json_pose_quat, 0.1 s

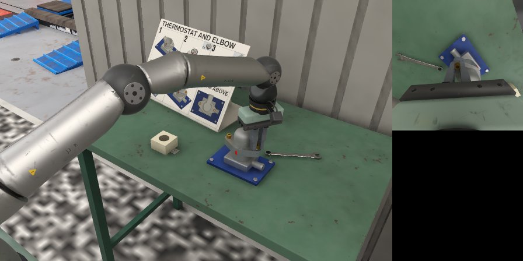R 711 -226 94, 0 0 -100, -82 57 0, 12. Base. Camera -43 -569 704, 66 49 -57, 59 -81 0
{"arm": {"position": [0.711, -0.226, 0.094], "rotation": [0.002, -0.464, 0.886, 0.000], "gripper": 0.012}, "base": [0.000, 0.000, 0.000]}

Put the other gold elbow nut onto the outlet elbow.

{"arm": {"position": [0.710, -0.226, 0.094], "rotation": [0.002, -0.558, 0.830, 0.000], "gripper": 0.022}}
